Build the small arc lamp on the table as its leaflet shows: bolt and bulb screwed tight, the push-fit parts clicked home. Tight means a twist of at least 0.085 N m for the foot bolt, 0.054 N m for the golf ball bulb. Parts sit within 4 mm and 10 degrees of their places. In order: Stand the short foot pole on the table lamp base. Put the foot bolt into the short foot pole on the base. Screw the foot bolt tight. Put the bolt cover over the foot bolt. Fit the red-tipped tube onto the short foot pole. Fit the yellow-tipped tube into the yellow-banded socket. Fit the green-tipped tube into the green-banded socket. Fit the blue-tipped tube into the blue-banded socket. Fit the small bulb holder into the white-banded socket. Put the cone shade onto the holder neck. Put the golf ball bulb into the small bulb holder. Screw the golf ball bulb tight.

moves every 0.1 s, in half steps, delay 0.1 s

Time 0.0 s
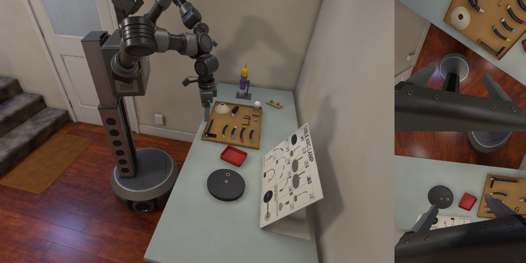C538 R507639459500600500492500600110e452552436 L503636575500600500508500400110e461535618

hold
B500500498
B500500493
B500500485
B500500477
B500500470
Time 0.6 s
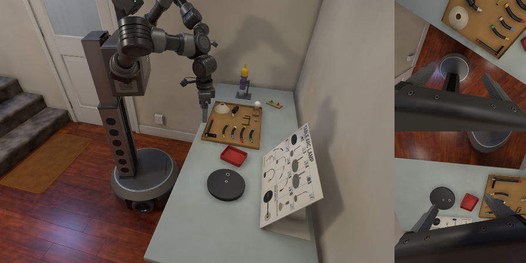C538 R505639457500600500494500600110e449552434 L503636573500600500506500400110e462535617

R497500496 B500500464
L499500497 B500500457
B500500450
B500500444
R498500499 B500500439
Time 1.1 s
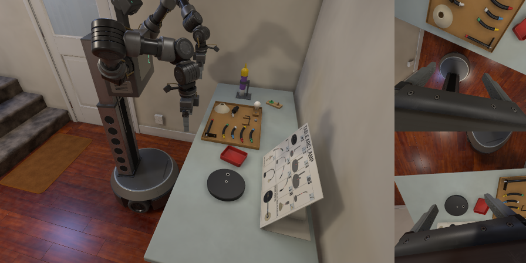C538 R489639441500600500508500600110e430552427 L503636557500600500492500400110e469535606

B500500433
B500500428
B500500426
R497500501 B500500422
B500500418
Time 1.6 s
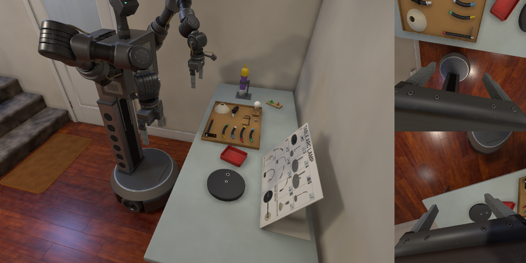C538 R456639421500600500532500595110e396552421 L498636529500600500468500405110e476535585

L498498499 B500500416
R498498499 B500500415
B500500412
B500500412
R499500502 B500500412
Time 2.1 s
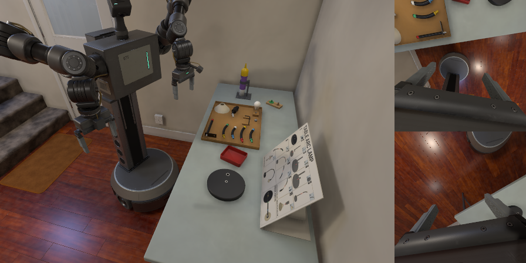C538 R409639407500600500559500581110e352552426 L482636497500600500441500419110e479535558

B500500413
B500500414
B500500416
B500500418
B500500423
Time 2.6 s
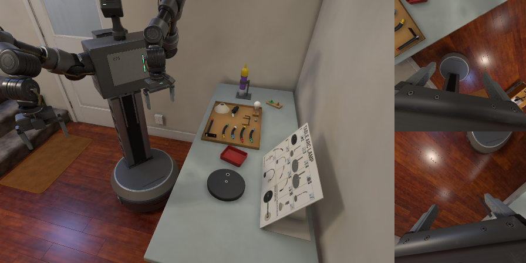C538 R359639408500600500581500558110e311552444 L456636472500600500419500442110e472535530

B500500427
B500500431
L502500501 B500500437
B500500441
L502500501 B500500448
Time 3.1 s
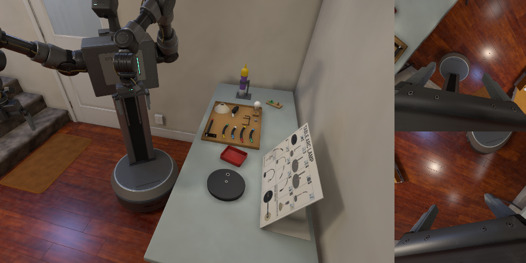C538 R317639423500600500594500533110e282552469 L428636456500600500406500467110e461535510

R503498499 B500500454
B500500461
L504500502 B500500467
R503500499 B500500475
R503500499 B500500482
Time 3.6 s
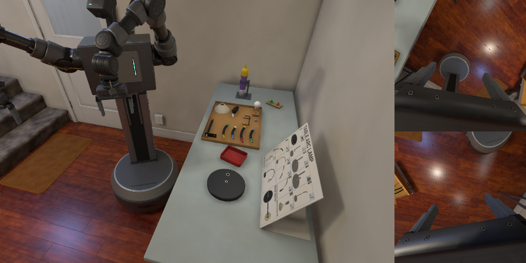C538 R297639435500600500598500519110e268552487 L411636452500600500402500481110e451535499

R505500498 L503500499 B500500489
B501500495
B507500500
B518500501
B530500501
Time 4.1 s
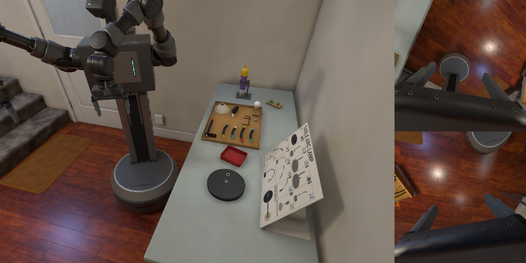C538 R294639437500600500599500516110e266552490 L409636451500600500401500484110e449535495

R500504491 B541500500
B550500500
B558500499
B563500499
B566500499
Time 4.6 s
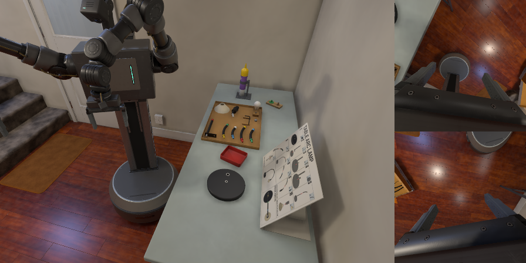C538 R298639411500600500599500516110e269552468 L413636425500600500401500484110e452535473

B568500500
B569500500
B566500499
B561500499
B555500499
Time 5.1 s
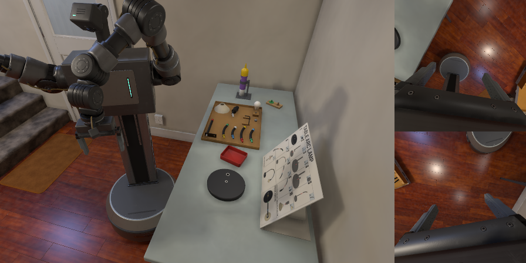C538 R303639376500600500599500516110e275552434 L418637390500600500401500484110e458535439

B546500500
B537500500
B527500500
B515500500
B505500502
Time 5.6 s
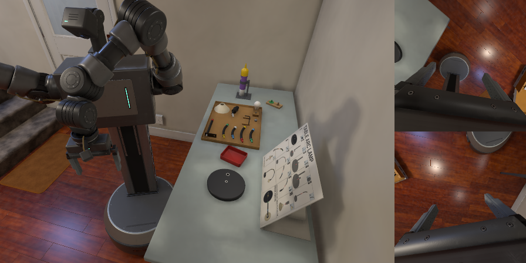C538 R306639356500600500599500516110e278552411 L421637369500600501401500484110e461535416

B500500509
B499500521
L504500502 B499500533
R506500494 B500500544
R507500495 L506502497 B500500554
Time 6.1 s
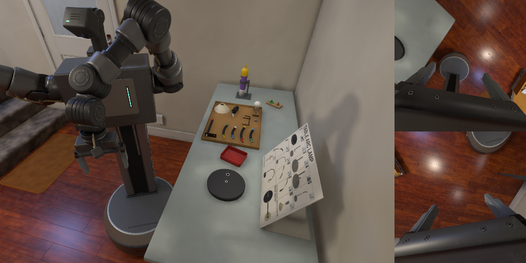C538 R315639351500600500597500522110e282552404 L429636372500600500403500478110e465535418

B500500562
B500500569
B500500575
L502500501 B500500579
R503500499 B500500580
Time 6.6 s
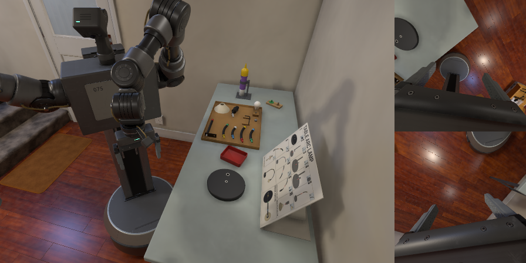C538 R346639335500600500590500543110e304551378 L452636380500600500410500457110e478535434

B500500581
B500500579
B500500576
B500500571
B500500565
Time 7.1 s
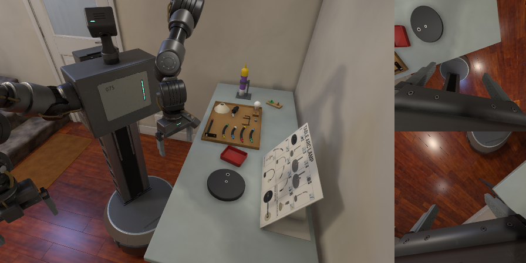C538 R395639324500600500573500569110e339551354 L482636401500600500428500431110e489535459

B500500557
B500500546
B500500537
R496500500 B500500525
L496498498 B500500514
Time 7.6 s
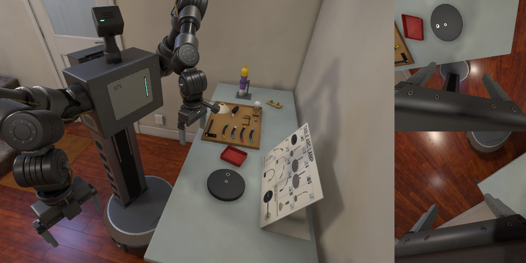C538 R424639326500600500559500581110e365551345 L496636417500600500441500419110e492535476

R494500499
hold
L498500499
hold
hold
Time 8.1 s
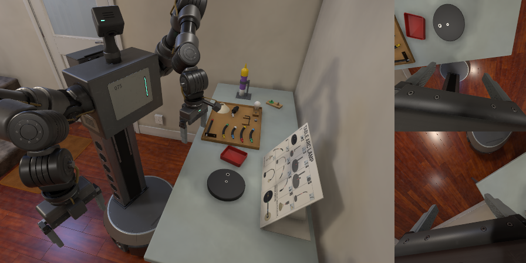C538 R425639326500600500558500582110e367552344 L496636418500600500442500418110e492535478

hold
hold
R496498498
R495496497501502498500
R491494495499504497500
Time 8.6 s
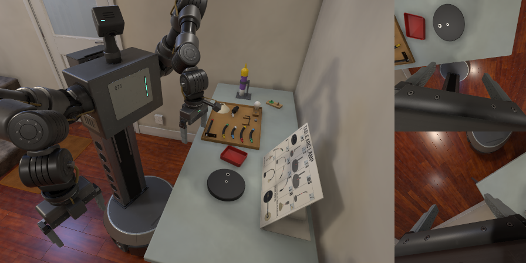C538 R425639326500600500558500581110e367552344 L496636418500600500442500418110e492535478

R486494493500506496500
R481492488498508495500e472500506
R478490486499508493500e467500507
R473488486499510493500e462502507
R471490487500512491500e456508506
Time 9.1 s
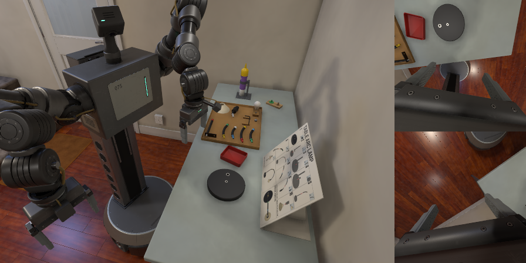C538 R421637323505600499562497578110e361552345 L496636418500600500442500418110e492535478

R469490486500512491500e451510508
R467492485501512489500e446514508
R465494484502514488500e444518507
R465496486505514487500e440524507
R465500488506514485500e439530508
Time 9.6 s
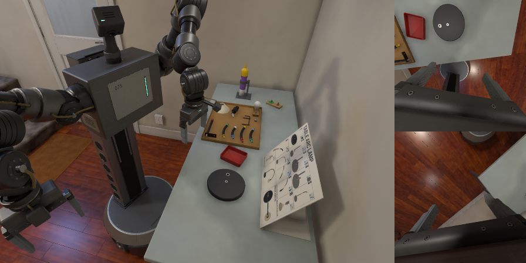C538 R413635319514599500570490570110e348555346 L496636418500600500442500418110e492535478

R468504492506514485500e437536507
R472508494507514483500e440542507
R477510497508512481500e441546505
R482514500509510480500e444556502
R490518502510508481500e450558501
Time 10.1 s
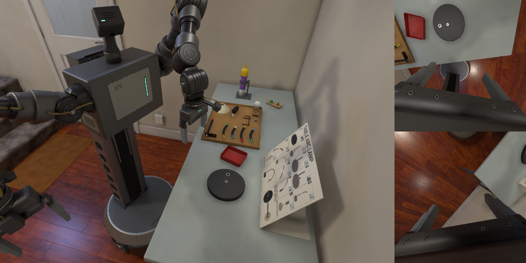C538 R405636318529596503575475561110e333565348 L496636418500600500442500418110e492535478

R497524505510508481500
R507524508511506479500
R518524514511502479500e473574490
R529522518513500480500e482574486
R539522521513496480500e491576482
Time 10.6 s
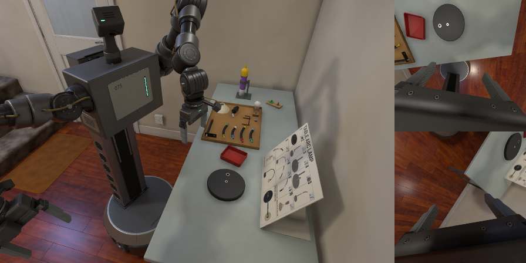C538 R406641319545589509572458555110e323581348 L496636418500600500442500418110e492535478

R549520524513494480500e502576479
R558516526511492479500e512574477
R567510531510488481500e521564473
R574502535508486481500e533558468
R578498537507484483500
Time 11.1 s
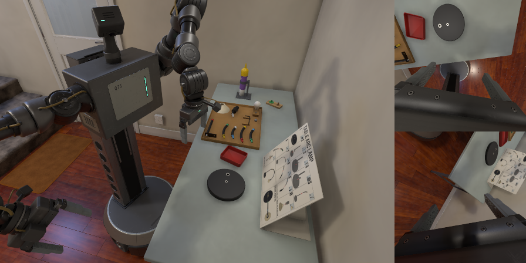C538 R420646326560577522558439554110e324599342 L496636418500600500442500418110e492535478

R580492540506482485500
R575494542506480489500e555532468
R568494543503480495500e559518470
R559498543500480500500e561504474
R548506541497480505500e560494473
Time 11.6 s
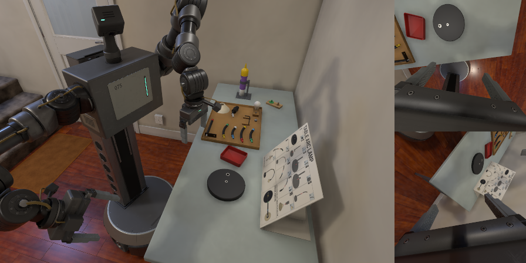C538 R439645336562570535544432559110e337609334 L496636418500600500442500418110e492535478

R538512536495480509500e558486476
R528516533494482515500e560478477
R518516525492484519500e556470480
R510516519490486519500e550462486
R502514513488488519500e547458493
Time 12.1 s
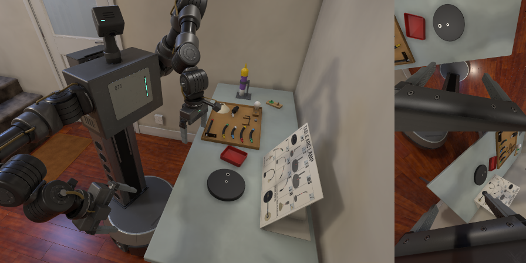C538 R446648343549577540540439568110e352605328 L496636418500600500442500418110e492535478

R495510504487490520500e541454495
R490506497484492521500e541446499
R487502491483492520500e535442503
R482496486483494520500e528438506
R477494479483496520500e525440509
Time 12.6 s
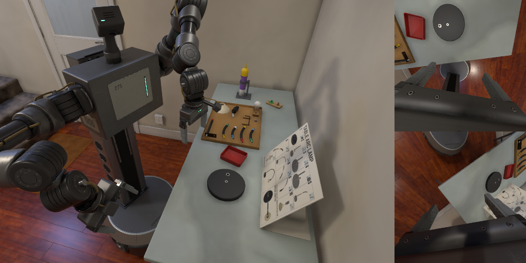C538 R445650343530589533544456579110e362593327 L496636418500600500442500418110e492535478

R475490475481500519500e521442511
R472488472481502519500e516444513
R469484470482502517500e510446515
R467482469483502516500e508450515
R467480469484504514500e504450518
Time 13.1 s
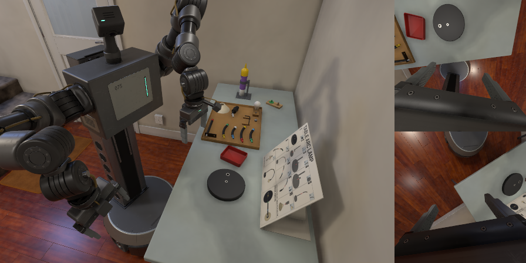C538 R438647337515597519549476584110e366579330 L496636418500600500442500418110e492535478

R468480471485506515500e504454518
R469478472486506513500e501456519
R470480475487506511500e501462516
R474480477488506510500e496466516
R475482480489504508500e497472514
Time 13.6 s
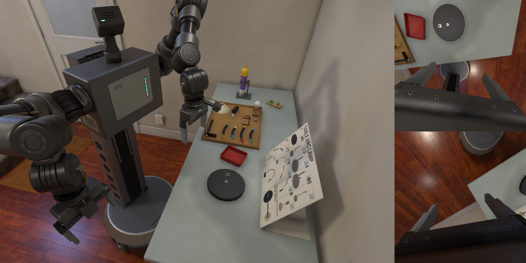C538 R430642330505600507555492583110e366568334 L496636418500600500442500418110e492535478

R477484483492504507500e496478512
R482488486494504506500e497482510
R487492491495504504500e498486508
R492494494
R495496497
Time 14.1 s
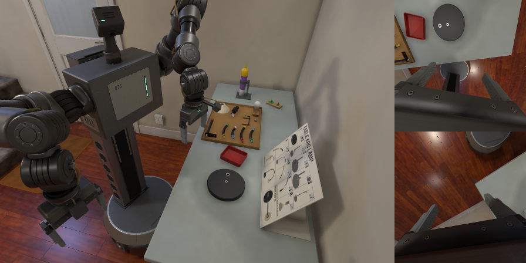C538 R425639326500600501558499581110e366563337 L496636418500600500442500418110e492535478

hold
hold
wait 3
R501498503
hold
hold
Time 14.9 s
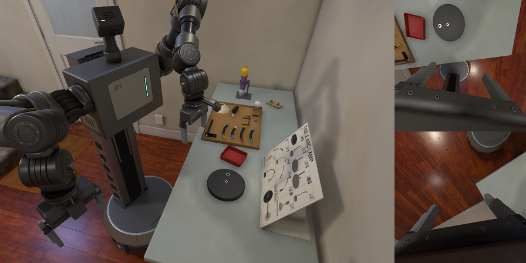C538 R425639326500600500558499581110e365562337 L496636418500600500442500418110e492535478

hold
L517520532494484511500
L536542564490468524500
L552560593486454535500e664558614
L557564602487450538500e676592638
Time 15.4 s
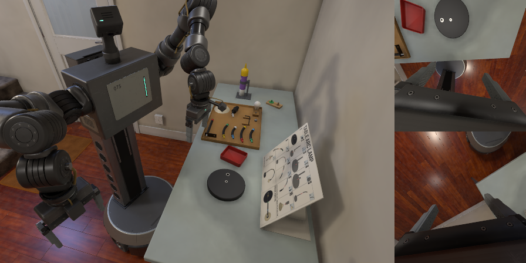C538 R424639326501600501558499581110e365562337 L500641425490599495454491411110e502537484

L552566607489446542500e666618656
R500500500 L544566605494444545460e638636666
L536564603501444546460e603636665
L534564606505444546460e567632660
L534564611509444543460e537624656
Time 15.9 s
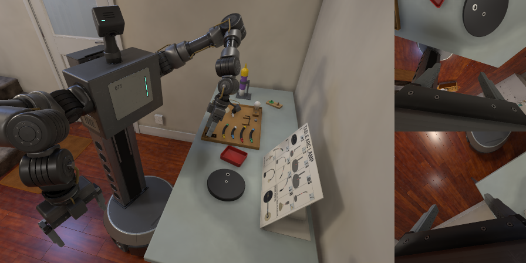C538 R425639326500600501558499581110e365562337 L512658451461590478506479402083e539565521

L532564614515444540460e514608643
L527564616519442533462e494596635
L523564619525442525500e479576625
L518564620527444514500e465566622
L513562625529444504500e453558618
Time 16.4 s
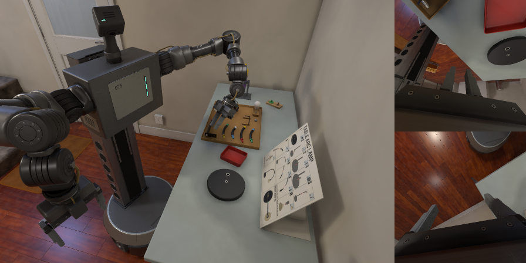C538 R425639326500600500558499581110e365562337 L518672477450581468551498414023e542591557

L505560627529444493500
L497558630526444485500
L488558629526446477500
L483556627523448474500
L483570613520454475500
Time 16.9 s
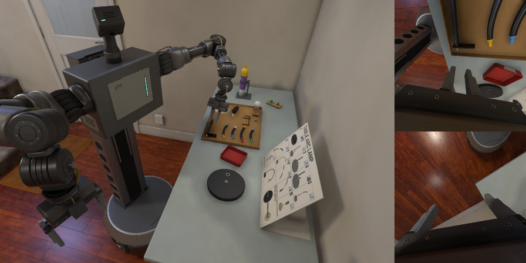C538 R425639326500600500558499581110e365562337 L519689512475591468588508454023e525605588

L485582587516464479500
L492584554512478486500
L499568522
L502542505
L500516500
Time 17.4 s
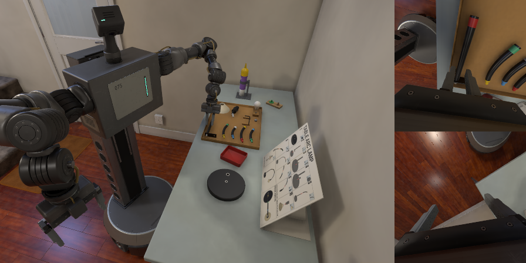C538 R425639326500600500558499581110e365562337 L517707527493596474597500475023e512612600

hold
hold
hold
hold
hold
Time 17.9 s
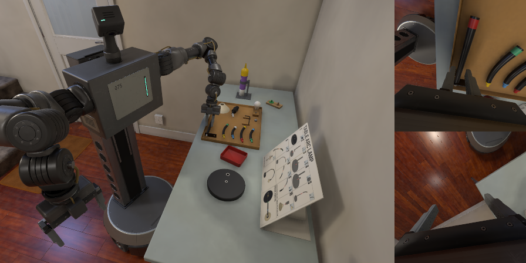C538 R425639326500600500558499581110e365562337 L517708527493596474597500475023e513612600

hold
hold
L507484524491500504500
L518466552481498506500e398510568
L520450578474498507500
L519448585472500506500
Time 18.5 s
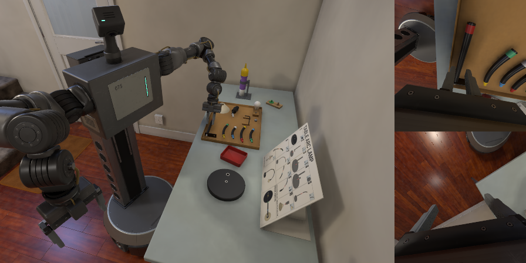C538 R425639326500600501558499581110e365562337 L519705531491594468597501475023e504613606

L514480568478500504500
L511522547486500504500
L506548523
L504548509e514508494
L501530503
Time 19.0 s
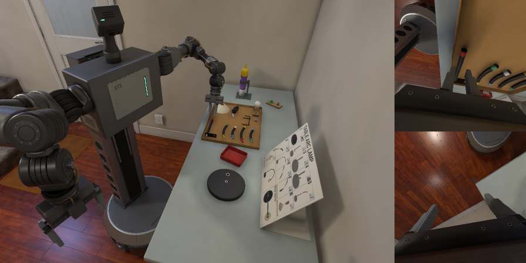C538 R425639326500600500558499581110e365562337 L522702546488588454597500475023e487615614

hold
hold
hold
hold
hold
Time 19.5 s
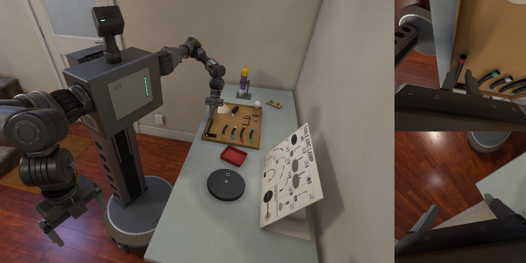C538 R425639326500600500558499581110e365562337 L522707547488588454597500475023e489616613

hold
L500518500498500499500e514492496
L500536500e523486492
L498544499e529482488
L500534500498498499477e531488489
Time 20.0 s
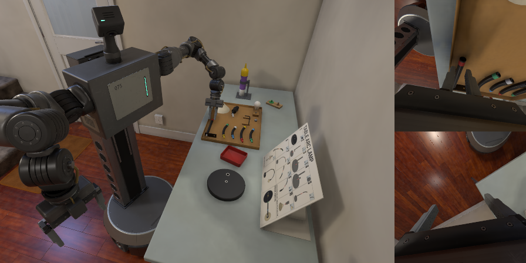C538 R425639326500600500558499581110e365562337 L522710546488588453597500475023e491614613

L500520500
hold
hold
R508500506500498500460
R536502530503488495460
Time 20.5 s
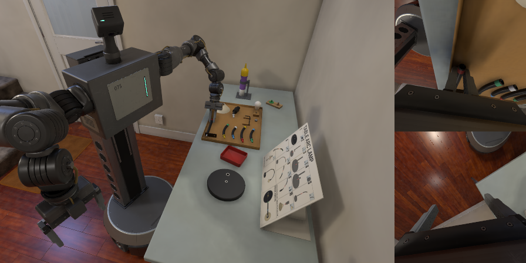C538 R425639326500600500558499581110e365562337 L521714546489587453597499476015e494612611

R568506559506476489460 L503498499
R593510581508468484460e542494497 L503460499
R603510591510462481460e552498496 L506416494501502498500
R603510596513462480463e558514488 L519394469506512489500
R602510597514460478500 L534398436511524479500
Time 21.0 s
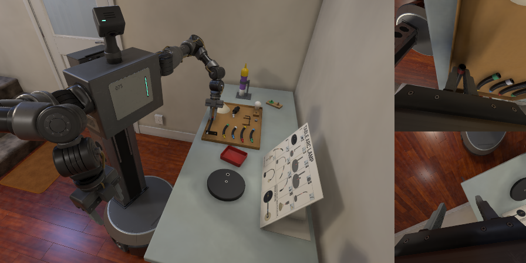C538 R439640338508600505543492590070e374561337 L522710546489587453597499476015e490611613

R606512595513460480500 L552422406515534467500
R610512595511460479500 L566444388518540462500
R611510597511462479500e582508507 L567454382519544460500
R608510600514460478500e585512511 L563450377517544459500
R604508598514460478500e590516514 L554442377518544457500
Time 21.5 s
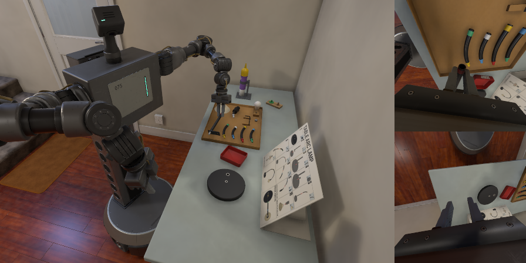C538 R468643364521596521505478597034e392565336 L535689524502594467583480448015e510609602

R603510596514460478500e591522516 L548438376518542457500e620462367
R605508596512462477500 L542434373518544457500e609448350
R605510596511462479500 L539432376519542460500e590422344
R604508598511462479500 L530428375519542460500e566390333
R602510597511460479500 L524424377520544458500e537362327
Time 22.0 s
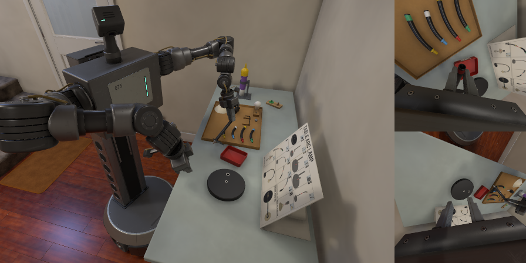C538 R494645388527588538469470590034e416569341 L546674493526594476547466418015e538599568

R602508597512460477500 L515420377518544457500e507358325
R602508597512462477500 L509418376518544457500e488378335
R603508600512462477500 L501418374520544458500e466390337
R603508600511460479500 L496416376520544458500e454406349
R596516596510464481500 L488418378520544458500e436410360
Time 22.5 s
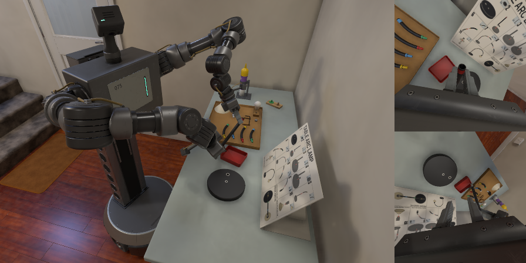C538 R519648412526579556436471571034e440577354 L550654462550584477502472404015e540567526

R583526591508470484500 L482422384517544459500e430424379
R557536576506482489500 L481436404514536465500
R533536554504492493500 L483452430511526474500
R515526528 L491474461506514485500
L497490485
